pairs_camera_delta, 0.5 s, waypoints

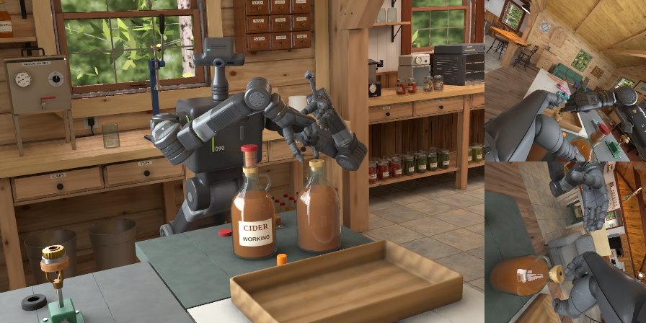R 182 -18 1486, 39 91 -13, 70 -20 69, 34, tips 15 13 124, 16 81 126, 6 44 71, -10 41 61, -22 40 55. L 191 -128 1635, -68 47 -56, -64 -1 77, 96, tips 15 12 123, 21 -106 124, 4 -106 125, -13 -107 122, -28 -104 102. Base. Camera 1375, -6 -97 -22

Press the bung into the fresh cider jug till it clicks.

R: position x=-5 y=+33 z=+2 grip=+1 thumb thumb_x=+0 thumb_y=+0 thumb_z=+0 index index_x=+0 index_y=+0 index_z=+0 middle middle_x=+0 middle_y=+0 middle_z=+3 ring ring_x=+0 ring_y=-1 ring_z=+4 little little_x=+1 little_y=-1 little_z=+4 | L: position x=-1 y=-1 z=+1 rotation rx=+0.0 ry=+0.0 rz=-0.1
